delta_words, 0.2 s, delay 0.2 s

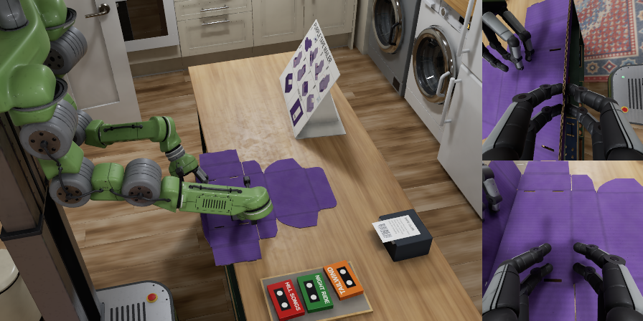R -47 1213 1154, -12 76 63, 98 0 19, 33, tips 18 -25 146, 18 25 147, -18 25 146, -18 -25 146. L -196 1196 1208, 42 84 -35, -91 38 -18, 0, tips 18 11 144, 18 -5 142, -18 -4 142, -18 11 143. Base. Camera 2112, -4 66 75, 100 5 0

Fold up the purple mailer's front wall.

R left 5 down 19 near 1 ccw 1 open 1t500500500i500500500m500514503r500498503 L left 1 down 6 away 3 cw 2t500490496i500513494m500512494r500486494 B500500500
